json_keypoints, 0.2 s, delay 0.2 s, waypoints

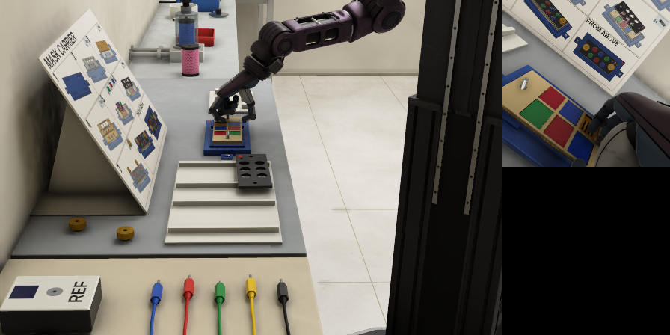R 226 -385 25, 6 10 -99, 72 -70 -3, 21, tips 13 16 91, 14 62 91, 5 36 62, -9 34 55, -18 34 48. Base. Camera 1250 627 522, -67 -63 -38, -69 73 1
{"arm": {"points": [218.7, -396.8, 144.3, 211.3, -370.7, 25.6, 240.5, -399.0, 24.6], "thumb": [13.2, 16.0, 90.8], "index": [13.6, 62.2, 91.4], "middle": [5.4, 36.4, 62.3], "ring": [-8.6, 34.4, 54.9], "little": [-18.1, 33.6, 48.2]}, "base": [0.0, 0.0, 0.000]}

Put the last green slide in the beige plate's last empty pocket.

{"arm": {"points": [200.0, -416.0, 174.1, 192.7, -389.9, 55.4, 221.9, -418.2, 54.4], "thumb": [13.1, 16.0, 90.8], "index": [13.4, 61.4, 91.5], "middle": [5.4, 36.5, 61.9], "ring": [-8.6, 33.3, 55.8], "little": [-17.6, 33.7, 48.4]}, "base": [-0.1, -0.1, 0.000]}
